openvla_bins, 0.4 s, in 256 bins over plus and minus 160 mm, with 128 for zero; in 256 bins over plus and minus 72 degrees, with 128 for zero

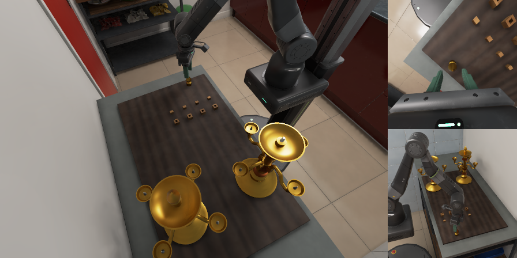R -28 -278 918, 4 54 84, -25 82 -51, 47. Base. Camera 1581, -4 -54 -84

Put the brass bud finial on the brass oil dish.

129 140 146 128 128 128 108 128 128 128
